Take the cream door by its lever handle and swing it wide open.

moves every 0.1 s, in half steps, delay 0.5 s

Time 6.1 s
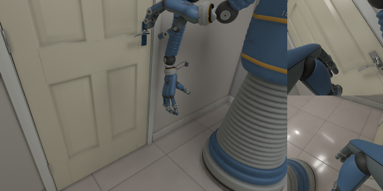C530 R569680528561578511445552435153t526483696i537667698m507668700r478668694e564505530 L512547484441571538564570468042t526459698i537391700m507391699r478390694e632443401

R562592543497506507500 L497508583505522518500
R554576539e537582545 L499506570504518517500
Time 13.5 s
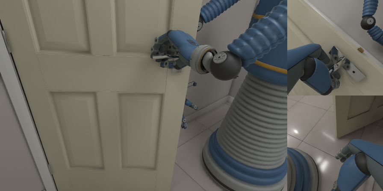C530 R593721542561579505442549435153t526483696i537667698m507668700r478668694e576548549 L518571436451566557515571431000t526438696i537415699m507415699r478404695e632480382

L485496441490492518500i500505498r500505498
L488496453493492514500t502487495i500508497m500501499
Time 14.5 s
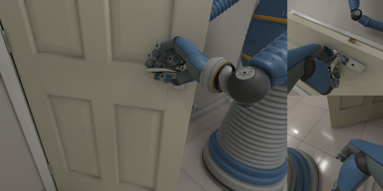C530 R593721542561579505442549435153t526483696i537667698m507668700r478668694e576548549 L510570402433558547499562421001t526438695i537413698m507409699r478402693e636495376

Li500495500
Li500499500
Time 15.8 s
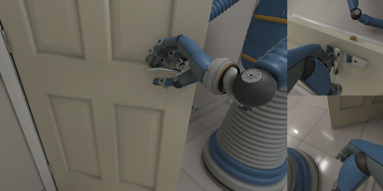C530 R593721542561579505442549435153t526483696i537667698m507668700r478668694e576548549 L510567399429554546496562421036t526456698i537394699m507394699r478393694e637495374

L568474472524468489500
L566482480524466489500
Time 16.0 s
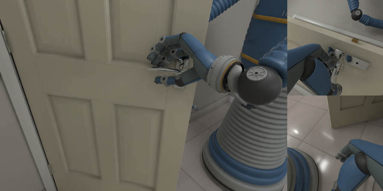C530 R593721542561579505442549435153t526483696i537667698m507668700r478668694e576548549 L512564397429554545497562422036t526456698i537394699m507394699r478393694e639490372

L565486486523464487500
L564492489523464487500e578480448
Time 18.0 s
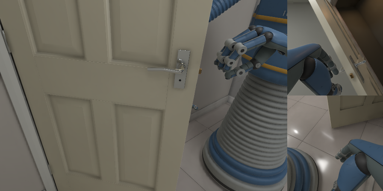C530 R593721542561579505442549435153t526483696i537667698m507668700r478668694e576548549 L567560398430571502571570511036t526456698i537394699m507394699r478393694e686460339

L436472624503462493500
L415468607503462498500
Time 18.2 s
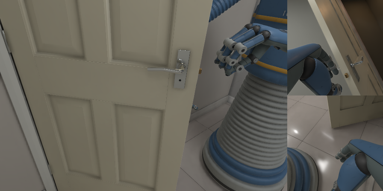C530 R593721542561579505442549435153t526483696i537667698m507668700r478668694e576548549 L570561407435576497573564523036t526456698i537394699m507394699r478393694e676459343

L398468589503462501500
L387470565501460504500e420506644
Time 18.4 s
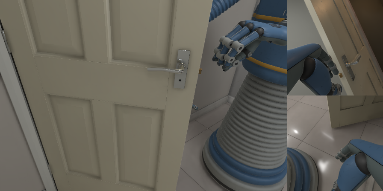C530 R593721542561579505442549435153t526483696i537667698m507668700r478668694e576548549 L571561417440580492573559534036t526456698i537394699m507394699r478393694e663461351

L378472544498460508500e431478658
L378472525496460512500e445456671
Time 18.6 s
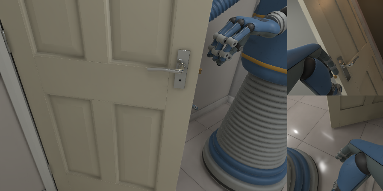C530 R593721542561579505442549435153t526483696i537667698m507668700r478668694e576548549 L568559428445582486571555544036t526456698i537394699m507394699r478393694e648463364

L382472513494460513500e456478658
L401474503493464514500e467510627
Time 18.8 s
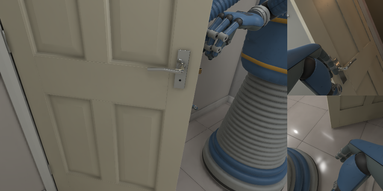C530 R593721542561579505442549435153t526483696i537667698m507668700r478668694e576548549 L561557438449583480566553553036t526456698i537394699m507394699r478393694e637467377

L425478499493470514500
L453484495493482514500
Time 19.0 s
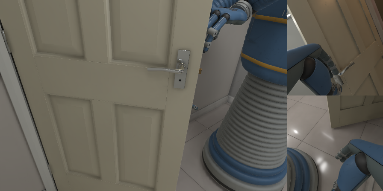C530 R593721542561579505442549435153t526483696i537667698m507668700r478668694e576548549 L551555444452584474559552562036t526456698i537394699m507394699r478393694e630468389

L475490495496490512500
L489492495497496509500
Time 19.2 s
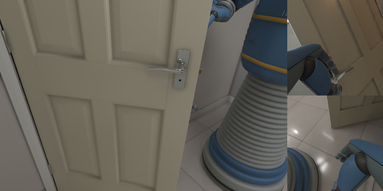C530 R593721542561579505442549435153t526483696i537667698m507668700r478668694e576548549 L543554446454583469551554567036t526456698i537394699m507394699r478393694e624465404

hold
hold
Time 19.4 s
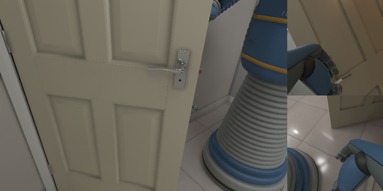C530 R593721542561579505442549435153t526483696i537667698m507668700r478668694e576548549 L530552447458581459538557573036t526456698i537394699m507394699r478393694e621464417

hold
hold
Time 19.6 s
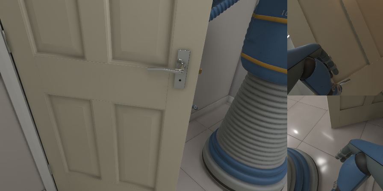C530 R593721542561579505442549435153t526483696i537667698m507668700r478668694e576548549 L525550447459579454530559575036t526456698i537394699m507394699r478393694e619467424

hold
L495510489
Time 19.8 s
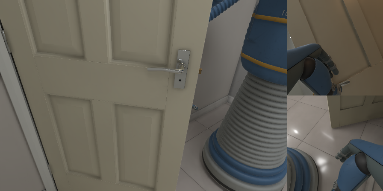C530 R593721542561579505442549435153t526483696i537667698m507668700r478668694e576548549 L524550446458577452527561575036t526456698i537394699m507394699r478393694e619468426

L486526478500502500500
L472548465
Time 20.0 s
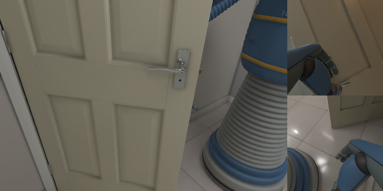C530 R593721542561579505442549435153t526483696i537667698m507668700r478668694e576548549 L524550446458577452527561574036t526456698i537394699m507394699r478393694e619468426

L467560457t500496500i500503500m500504500r500505500
L471552464t500495500i500504500m500505500
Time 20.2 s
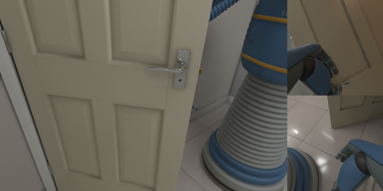C530 R593721542561579505442549435153t526483696i537667698m507668700r478668694e576548549 L524550446457577452527561574036t526456698i537394699m507394699r478393694e619468426

L481536474t500495500i500504500m500505500r500505500
L494514487499502503500t500495500i500504500m500505500r500505500
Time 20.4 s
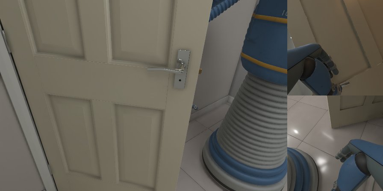C530 R593721542561579505442549435153t526483696i537667698m507668700r478668694e576548549 L523550446457576452527562574036t526456698i537394699m507394699r478393694e619469426

Lt500495500i500504500m500505500r500505500
L504498499t500495500i500504500m500505500r500505500
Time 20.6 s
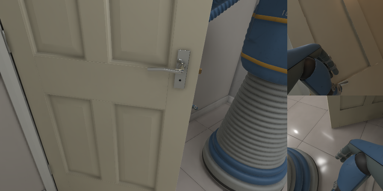C530 R593721542561579505442549435153t526483696i537667698m507668700r478668694e576548549 L521554443457577452527562574036t526456698i537394699m507394699r478393694e618471425

Lt500495500i500504500m500505500r500506500
Lt500495500i500504500m500505500r500505500
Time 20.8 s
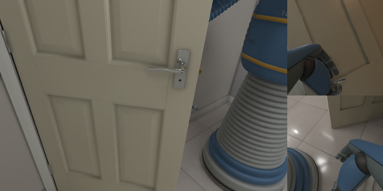C530 R593721542561579505442549435153t526483696i537667698m507668700r478668694e576548549 L517560440458577452528561574030t527453698i537397699m507398699r478397694e618475425

Lt500495500i500504500m500505500r500506500
L503496493t500499500i501500500m500505500r500506500
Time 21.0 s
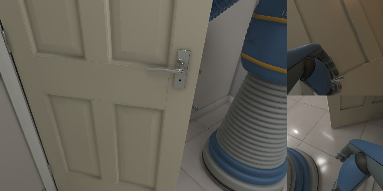C530 R593721542561579505442549435153t526483696i537667698m507668700r478668694e576548549 L516562438457576452527562574025t527450698i537399699m507400699r478400694e618477425

L502498484500502500500t500492497i500504498m500502498r500503500
L501498468500506500500t501482494i500509497m500504497
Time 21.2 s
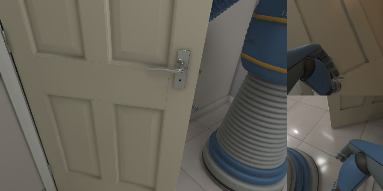C530 R593721542561579505442549435153t526483696i537667698m507668700r478668694e576548549 L516562438456576452528562573018t527447698i537402699m507404699r478403694e618477425

L501498451500508500500t502474491i499513496m501505497
L499496429500510500500
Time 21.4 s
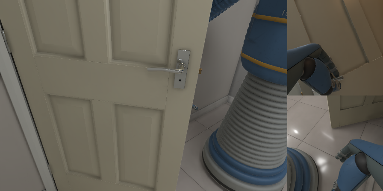C530 R593721542561579505442549435153t526483696i537667698m507668700r478668694e576548549 L516562438456576452527562574013t527444698i537404700m507407700r478407694e618477425

L494496411500512500500
L490496394499514498500i500513496m500506498e524482412
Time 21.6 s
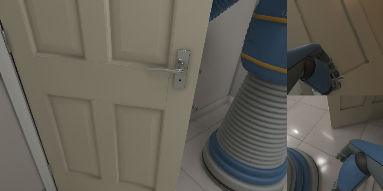C530 R593721542561579505442549435153t526483696i537667698m507668700r478668694e576548549 L516562438456576452527562574011t527444699i537405700m507408700r478409694e618477425

L486496380497516499500
L481496373497518499500
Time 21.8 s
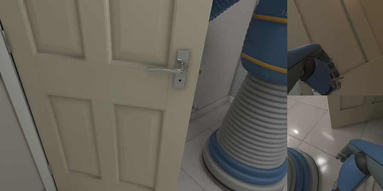C530 R593721542561579505442549435153t526483696i537667698m507668700r478668694e576548549 L516562437456576453529562573010t527443698i537406699m507409699r478412694e618476423

L476496372497518499500
L472496374497518499500
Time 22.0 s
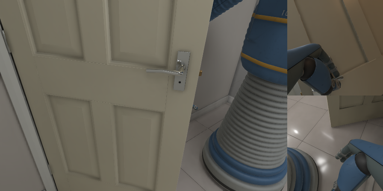C530 R593721542561579505442549435153t526483696i537667698m507668700r478668694e576548549 L516562434454576454530562572009t527442698i537406699m507409699r478411694e619474418

L470496378494516499500
L465494382493516500500
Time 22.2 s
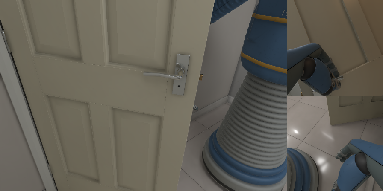C530 R593721542561579505442549435153t526483696i537667698m507668700r478668694e576548549 L515562424452576456534562570008t527442698i537406699m507409699r478411694e621472411

L462496384493516500500e530510440
L458494386494516502500
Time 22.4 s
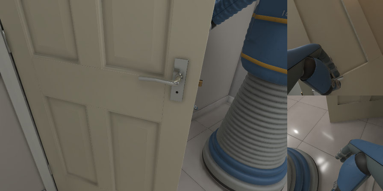C530 R593721542561579505442549435153t526483696i537667698m507668700r478668694e576548549 L514562417451576457537563569008t527442698i537406699m507409699r478411694e624469403

L456496385494516502500
L451496389495516503500
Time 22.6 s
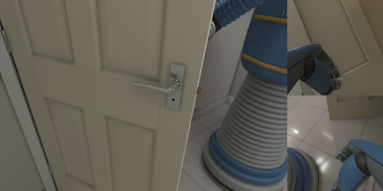C530 R593721542561579505442549435153t526483696i537667698m507668700r478668694e576548549 L511562406448576460541563566008t527442698i537406699m507409699r478411694e627467395

L449496390494516502500
L445496395495516503500
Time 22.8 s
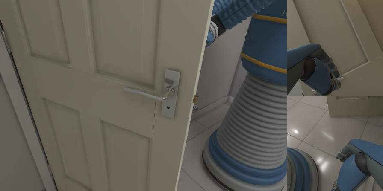C530 R593721542561579505442549435153t526483696i537667698m507668700r478668694e576548549 L508562395446575461545564562008t527442698i537406699m507409700r478411694e630466389

L442494397494518502500
L438494399495518503500
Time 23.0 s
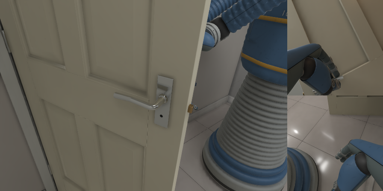C530 R593721542561579505442549435153t526483696i537667698m507668700r478668694e576548549 L503562383444574463549565558008t527442698i537406699m507409700r478411694e633466383

L437494400495518503500
L438494409496516505500e488586503
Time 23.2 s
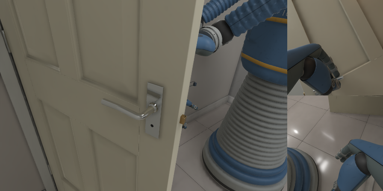C530 R593721542561579505442549435153t526483696i537667698m507668700r478668694e576548549 L499562373442574465552566554008t527442698i537406699m507409700r478411694e635467380

L441494421496514505500t503476492m501508496e486594512
L450494435496510505500r500503499
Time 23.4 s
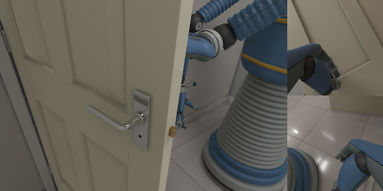C530 R593721542561579505442549435153t526483696i537667698m507668700r478668694e576548549 L493563363440573467555567550008t527442698i537406699m507408700r478411694e637469377

L458494447496508505500
L466494460496506505500
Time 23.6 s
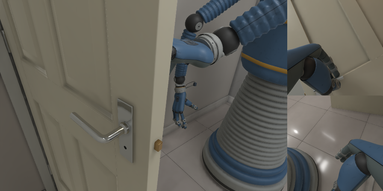C530 R593721542561579505442549435153t526483696i537667698m507668700r478668694e576548549 L488563354439573470558567546009t527442698i537406699m507408700r478411694e638472375

L475494469496504505500t502482495i499510497m500506497r500501499
L484494479498502504500t501494498i500503499m500502499r500501500
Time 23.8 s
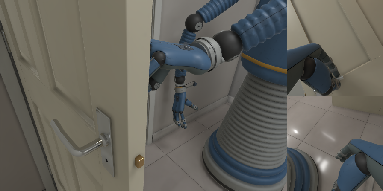C530 R593721542561579505442549435153t526483696i537667698m507668700r478668694e576548549 L483563348437573473560567543009t527442698i537406699m507408700r478411694e638477374

L492494488498500504500t500501500i500499500m500499500r500499500
Lt500502500i500498500m500498500r500498500
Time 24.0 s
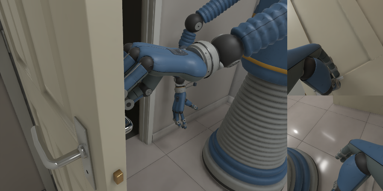C530 R593721542561579505442549436153t526483696i537667698m507668700r478668694e575548550 L476563339436573477562568539008t527441698i537406699m507408700r478411694e637483374

Lt500503500i500497500m500497500r500496500
L507496503t500504500i500496500m500496500r500495500
